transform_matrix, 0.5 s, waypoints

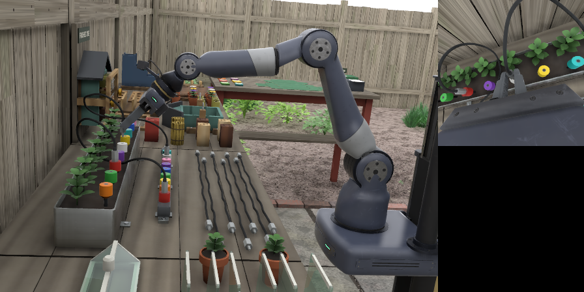R 735 -14 176, 70 1 -72, -1 -100 -2, 15. Base. Camera 626 1259 472, -11 -96 -26, -99 9 7
matrix: 0.718 -0.010 0.696 0.735 -0.024 -1.000 0.010 -0.014 0.696 -0.025 -0.718 0.176; gripper: 0.015
base: 0.000 0.000 0.000

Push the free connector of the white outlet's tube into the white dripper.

matrix: 0.712 -0.010 0.702 0.735 -0.018 -1.000 0.004 -0.014 0.702 -0.015 -0.712 0.165; gripper: 0.000
